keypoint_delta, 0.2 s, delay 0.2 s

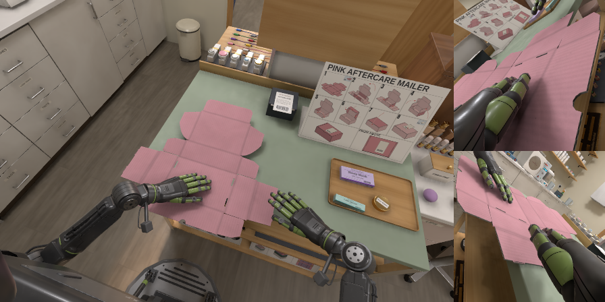R 236 718 195, -21 94 27, -59 -34 73, 30, tips 55 104 74, 27 143 97, 5 154 102, -17 145 98, -40 123 85. L -107 763 289, 23 97 12, -87 26 -42, 30, tips 56 -104 74, 27 -143 97, 5 -153 102, -18 -145 98, -39 -121 88. Base. Camera 1580, 5 83 55, 100 -5 0

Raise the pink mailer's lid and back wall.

R526524609494497510500498503t500500500m500500501r500500499l500500500 L500528499502501499502500500t500500500i500499499m500499498r500500500l499498497 B500500500
